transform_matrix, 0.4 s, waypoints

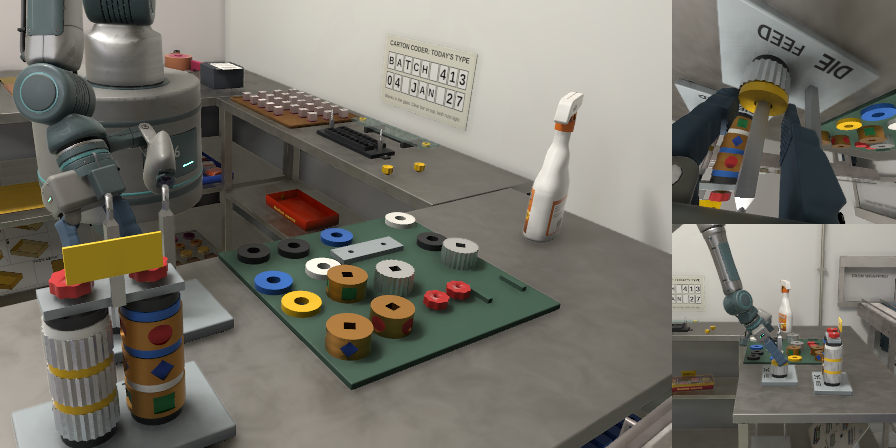R 513 -391 83, 60 -5 -80, 19 98 8, 53. Camera 1083 -844 477, -48 78 -41, 83 55 7
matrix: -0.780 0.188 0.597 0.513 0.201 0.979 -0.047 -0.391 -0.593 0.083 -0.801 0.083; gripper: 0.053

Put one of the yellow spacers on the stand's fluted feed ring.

matrix: -0.781 0.189 0.596 0.513 0.202 0.978 -0.046 -0.390 -0.591 0.084 -0.802 0.081; gripper: 0.068
